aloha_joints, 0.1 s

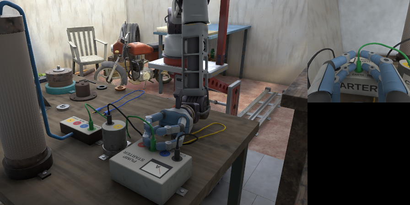R joints -37 67 95 -149 78 -100, 971 370 85, 99 12 7, 12 -99 1, 10, tips 18 -14 145, 18 12 145, -18 15 146, -18 -15 146. Torso joints 421. Camera 1405 702 395, -73 -57 -38, -61 80 -1
[-0.652, 1.162, 1.663, -2.597, 1.368, -1.742, 0.08, 0.018, -0.014, 0.145, 0.018, 0.012, 0.145, -0.018, 0.015, 0.146, -0.018, -0.015, 0.146, 0.421]

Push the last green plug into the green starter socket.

[-0.652, 1.163, 1.663, -2.597, 1.367, -1.741, 0.21, 0.018, -0.020, 0.146, 0.018, 0.020, 0.147, -0.018, 0.023, 0.147, -0.018, -0.023, 0.147, 0.421]
